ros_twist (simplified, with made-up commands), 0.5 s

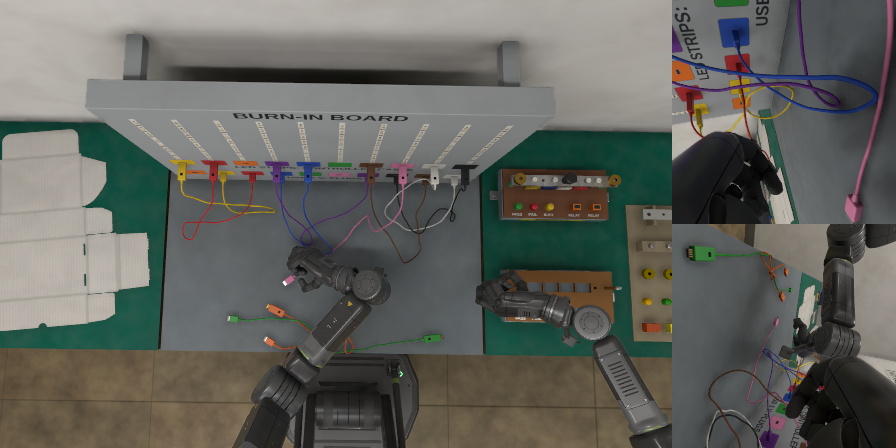R 411 -295 163, 73 34 -59, -43 90 0, 16, tips 17 25 106, 17 69 108, 7 44 74, -10 40 66, -21 39 60. L 413 155 71, -35 72 -59, -89 -45 -1, 17, tips 17 -25 107, 17 -69 108, 6 -44 74, -10 -41 66, -22 -39 60. Base. Camera 383 61 1275, 13 -1 -99, 1 -100 1

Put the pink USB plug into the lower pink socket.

right_twist: {linear: {x: -0.001, y: -0.001, z: 0.000}, angular: {x: 0.00, y: 0.00, z: 0.00}}
right_gripper: {position: 0.016}
right_thumb: {thumb_x: 0.000, thumb_y: 0.000, thumb_z: 0.000}
right_index: {index_x: 0.000, index_y: 0.000, index_z: 0.000}
right_middle: {middle_x: 0.000, middle_y: 0.000, middle_z: 0.000}
right_ring: {ring_x: 0.000, ring_y: 0.000, ring_z: 0.000}
right_little: {little_x: 0.000, little_y: 0.000, little_z: 0.000}
left_twist: {linear: {x: -0.023, y: 0.032, z: -0.080}, angular: {x: 0.00, y: 0.01, z: 0.31}}
left_gripper: {position: 0.017}
left_thumb: {thumb_x: 0.000, thumb_y: 0.000, thumb_z: 0.000}
left_index: {index_x: 0.000, index_y: 0.000, index_z: 0.000}
left_middle: {middle_x: 0.000, middle_y: 0.000, middle_z: 0.000}
left_ring: {ring_x: 0.000, ring_y: 0.000, ring_z: 0.000}
left_little: {little_x: 0.000, little_y: 0.000, little_z: 0.000}
cmd_vel: {linear: {x: 0.000, y: 0.000}, angular: {z: 0.000}}
